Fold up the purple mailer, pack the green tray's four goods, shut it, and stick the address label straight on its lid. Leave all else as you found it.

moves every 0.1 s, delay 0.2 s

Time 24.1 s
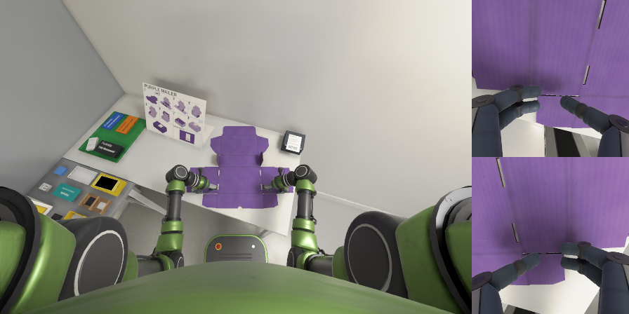C560 R555722319489599501599511500026t500478629i512521631m488521631e555656235 L460722318510599501599490500026t500522629i512479631m488479630e449656232 E500560

hold
hold
hold
hold
R500499498
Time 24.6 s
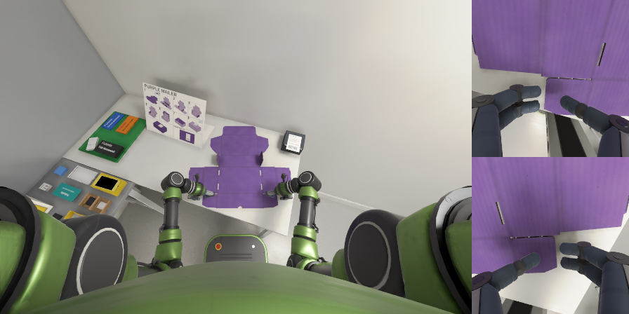C561 R557722315489599500599511500026t500478629i512521631m488521631e554656234 L459722315510599500599490500026t500522629i512479631m488479630e449656230 E500560

R501499498
R501500499
hold
hold
hold
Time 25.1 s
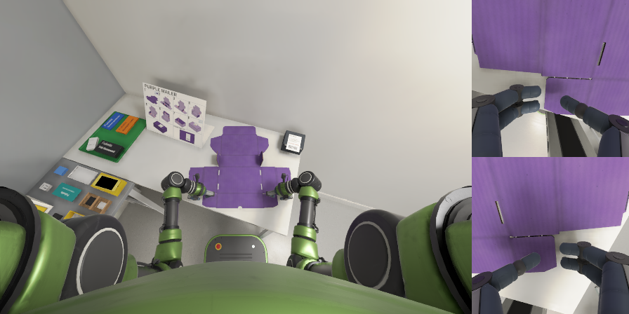C560 R557722315489599500599511500026t500478629i512521631m488521631e554656234 L459722315510599500599490500026t500522629i512479631m488479630e449656231 E500560

hold
R498507498 L502508499
R495515498 L503515499
R495516498 L503516499
R495511499 L503511499
R493505499 L507505499
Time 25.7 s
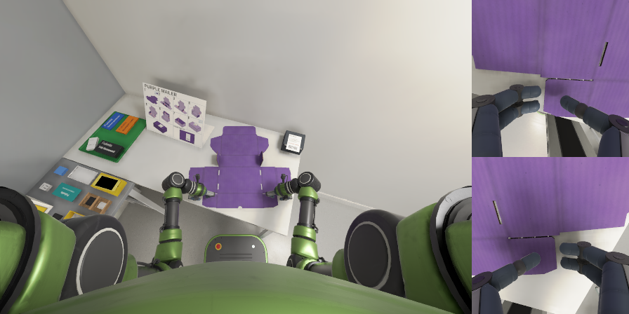C560 R556725315489599500599511500026t500478629i512521631m488521631e554656234 L460725315510599500599490500026t500522629i512479631m488479630e449656231 E500560

R490501499500500502500 L510501499500500499500
R491500498500500508500 L509500499500500492500
R495498499501500515500 L505498499501500486500t500501501
R497496499505500516500 L502496499505500485500
R497494498509499512500m500496500 L502493499509501488500m500504500
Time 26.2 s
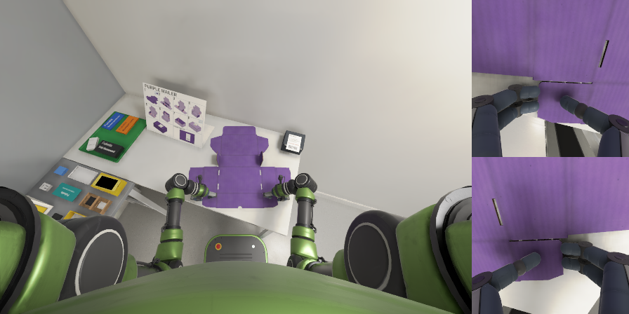C560 R553726316483599500599517500029t500478629i512524631m488524631e555656235 L462726315516599501599484500029t500522629i512476631m488476631e449656232 E500560

R496490498508499507500i500496499 L503490499i500505499m500505500
R496487498i500494498m500494499 L504486498505501496500i500506498m500506499
R494482499m500493498 L506482498i500507498m500508499
R491480498i500492497m500492498 L509479498i500508497m500509498
R487477499i500491496m500491497 L513477499i500509496m500510498
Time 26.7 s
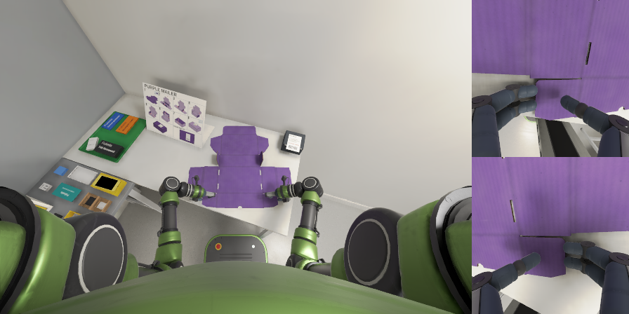C560 R553723315473596508596527502031t500478629i512526632m488526632e553656233 L463723315526596509596474498032t500523630i512474633m488474632e451655229 E500560

R482476499i500490496m500490497 L518476499i500510496m500511497
R475476499498500501500i500489496m500489497 L524476499498500499500i500511496m500512497
R469479499496500502500m500489498 L530479499495500499500i500510496
R463484499493500502500i500491498 L536484499493500499500i500508497m500510499
R460489499493500502500m500494502 L540490498492499499500i500504499m500506501
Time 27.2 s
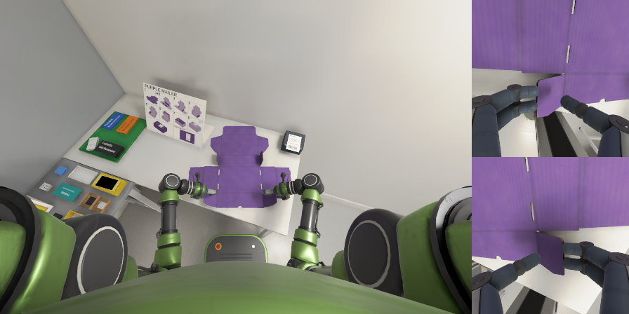C560 R546711316473596507596526502024t500478629i512519628m488519627e553656231 L469711316526596507597474498024t500523630i512482628m488480628e450655228 E500560

R458496498495500501500i500500502m500499504 L543496498i500500501m500502503
R457501498i500504503m500503505 L543501498i500497503m500498505
R460509498499501501500i500506504m500506505 L539509498i500494503m500495505
R466517498i500506502m500508505 L533517498i500494503m500493505
R476525498i500505502m500507504 L523525498m500492504
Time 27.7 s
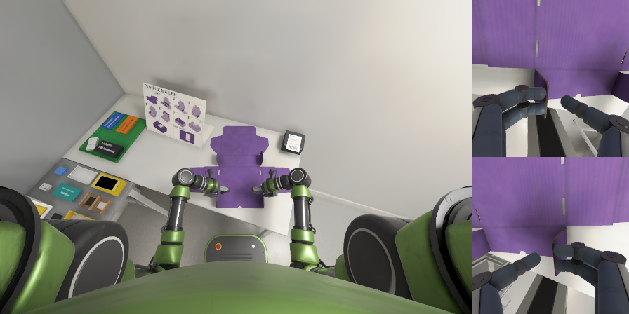C560 R530709315473596500596527500020t500478629i512516629m488514629e557655229 L486709315526597500597474500020t500523630i512484629m488487629e446656229 E500560

R486530499m500506502 L514530499i500497501m500494502
R494534499501500503500 L506534499500500497500m500495501
R499534500501500504500i500501500m500504500 L501535499500500496500m500496500
R501526499 L500525499500500496500
R502510499500500502500m500502500 L498510500
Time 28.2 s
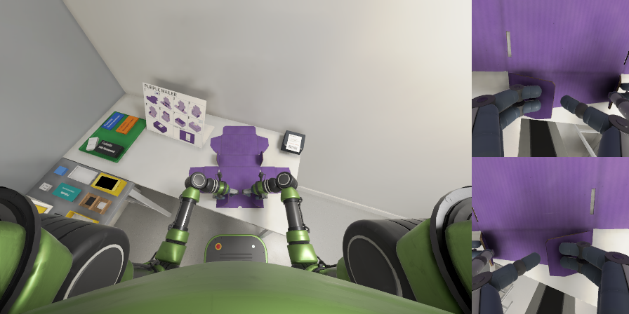C560 R523722315471596500596529500026t500478629i512520631m488522632e558656231 L492722315528596500596472500027t500523630i512479631m488479632e445656232 E500560

R511486499 L489486499
R522467499i500502501 L477467499
R536457500 L464456500m500497501
R542456498m500500499 L456458501500501501500m500500499
R532451499503500499500m500499499 L456465508500503504500t500498499m500502499
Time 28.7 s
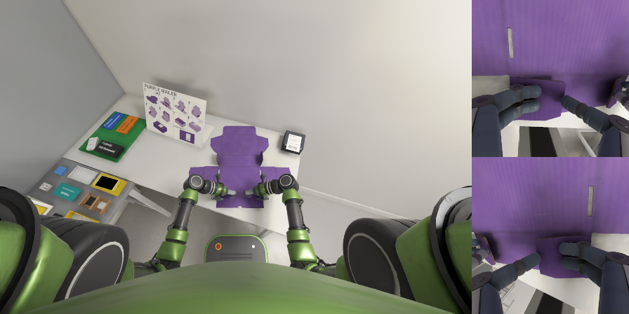C561 R528718315469595500595531500028t500477629i512521630m488523632e556656230 L487718315531595500595469500028t500523630i512479631m488477632e446656230 E500560

R513446502505500499500m500498499 L459472519501506508500
R487455513507500498500 L458488531501508510500
R465473526508500498500 L455504539500508510500
R451490536508500498500 L452517542500508510500
R445501540508500499500 L451522543500507509500
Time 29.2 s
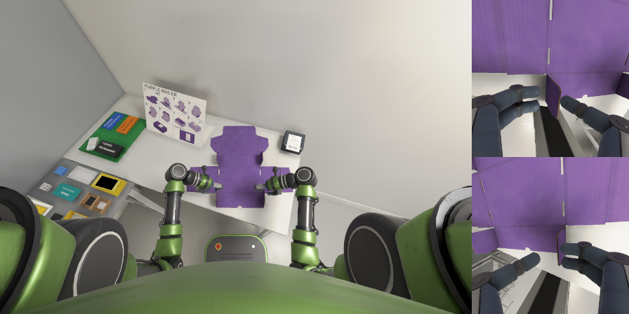C560 R534699318470595506595530501027t500477629i512521631m488522631e556656231 L469707322523597500597477493026t500522629i512479631m488478631e448657240 E500560

R443506541509500499500 L449524539501508509500
R445511539508500500500 L447525532501509508500
R455526531504500500500 L443526519501511506500
R469542522500500500500 L444526507501512503500
R483556512495500500500 L459519500500509501500
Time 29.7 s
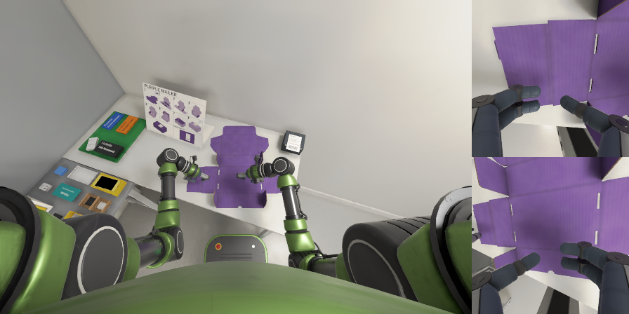C561 R512700334472595516596527505027t500477629i512521631m488521631e558657242 L448717338512599498598488482026t500522629i512479631m488479631e443655260 E500560

R493560505493500500500 L478510498
R499555501493500501500
R501545499494501501500
R501528499
hold
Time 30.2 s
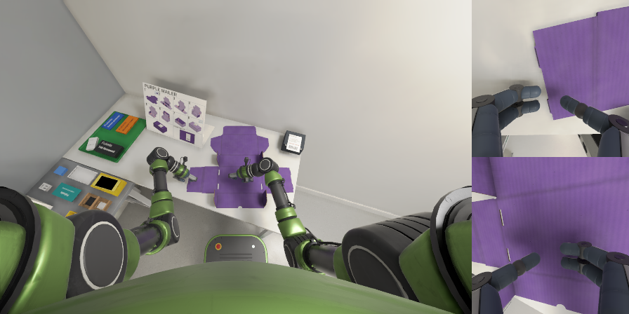C561 R506722339472596509596528503027t500477629i512521631m488521631e556656252 L435723339511599497596489472026t500522629i512479631m488479631e440654264 E500560

hold
hold
Rm500503503
hold
R500507498500499502500i500501501m500504504
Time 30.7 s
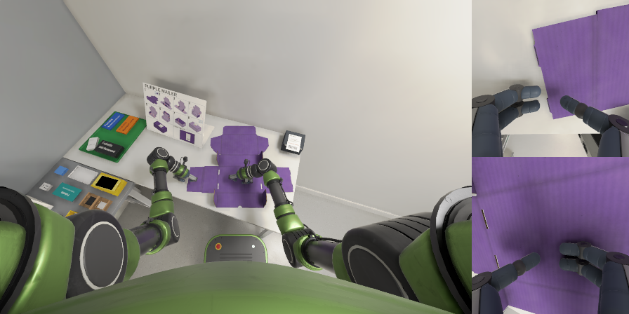C560 R507726340474596507596526501025t500477629i512520630m488519628e556656254 L435723339510599497596490473026t500522629i512479631m488479631e440654266 E500560

Rm500505504
Rm500505505 L500499501
Ri500502502m500506505
hold
Rm500507506
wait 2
Rm500508506 L501507502
L501513502
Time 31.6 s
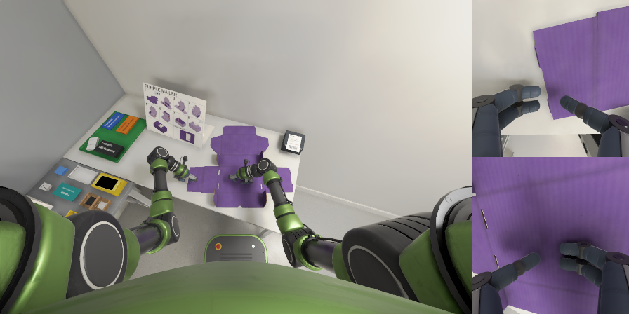C560 R507726340474596507597526502025t500477629i512521631m488519629e556656255 L435723340510599497596490473026t500522629i512479631m488479631e440654266 E500560

Ri500502501m500509506 L501514502
Ri500503501 L502510501
L507505500
Rm500510507 L511502500
L510501499499500497500
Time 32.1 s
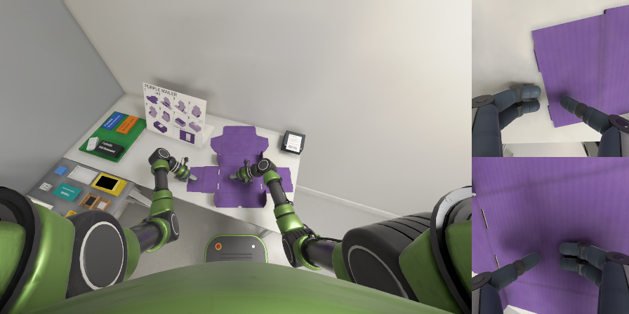C560 R507726340474596507597526502025t500477629i512521631m488519629e556656255 L436727340510599497596490473026t500522629i512479631m488479631e440654267 E500560

Rm500511507 L505499500500500493500
Rm500511507 L502498500506501491500
L501496500513500491500i500504500
Rm500512507 L502495500514498493500
L503493500513495495500i500505499
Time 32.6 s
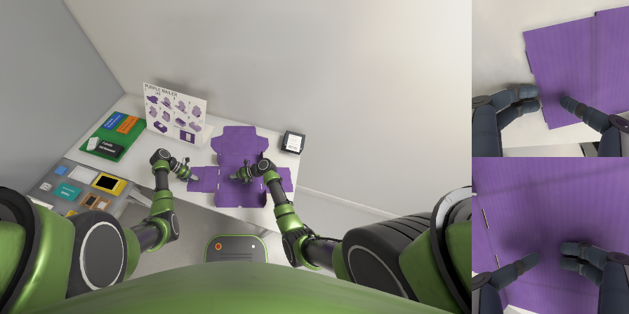C560 R507725340474596506596526502026t500477629i512522631m488520630e556656255 L438726341517599500595484472028t500522629i512476631m488479631e440654265 E500560

Ri500501501 L503493501510493496500i500506498
L504494501509491497500
Rm500513508 L505493502508487497500i500508497
L506492503507482496500
L507490504505480495500i500508497
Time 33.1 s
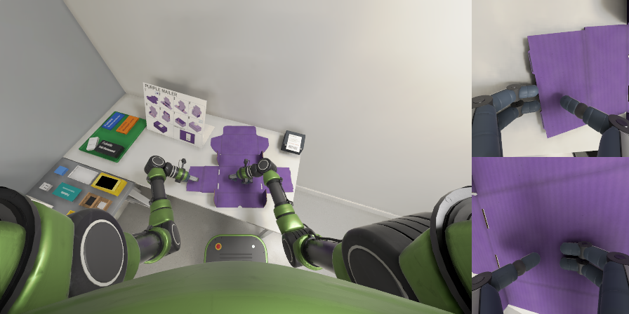C560 R507725340474596506596526502026t500477629i512522631m488520630e556656255 L439724341522596520596482480028t500522629i512475632m488479631e443656256 E500560

Ri500500501m500513508 L508488504502480495500i500509497
Rm500514508 L508485504500482494500i500509497
L509482503499485494500i500509496
L511481503496487495500m500504500
Rm500514508 L513480503492490496500
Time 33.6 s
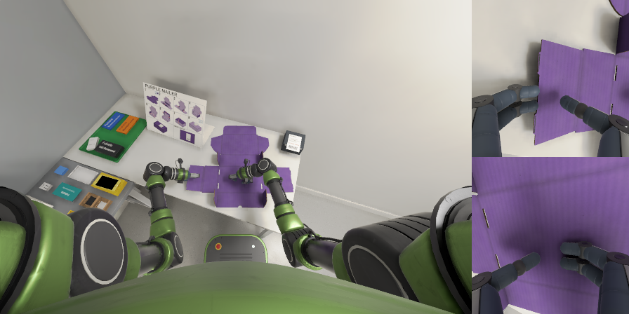C560 R507725340474596507596526502027t500477629i512522631m488520630e556656255 L440719343521593529597477503028t500522629i512478631m488476631e446657249 E500560

Ri500499500 L516481502490493497500m500504500
Rm500515508 L518480502489497497500m500504499
L525473501490502498500i500503500
L533463500492506498500i500501501
L543458499495510499500i500500502
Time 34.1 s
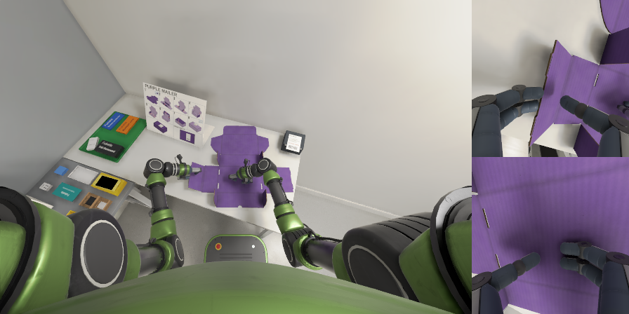C560 R507725340473596506596527502026t500477629i512521631m488520630e556656255 L445711344523595520595473517024t500522629i512483628m488479631e446657249 E500560

Rm500516508 L550459498497512499500i500498502
L548468498499512500500i500498502m500502499
L543478498499510499500i500497501
L538486498500509499500i500497501
L538489498500507499500m500501499
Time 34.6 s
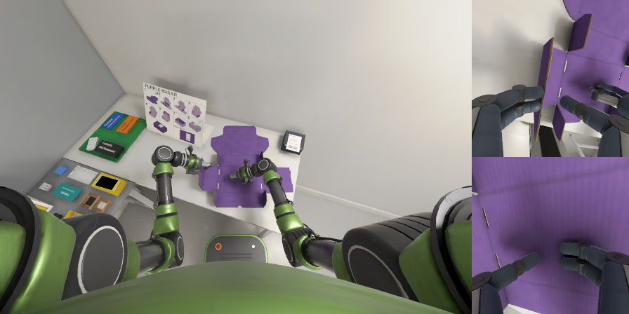C560 R506725340473596506596527502026t500477629i512521631m488520630e556656255 L464695343526596511596474504024t500522629i512482630m488480631e446656252 E500560

Rm500517508 L547493499500505500500
L554494500
L545479501m500499500
R503506497 L530465502
R513494498500498499500m500518508 L527477500503500499500m500499501
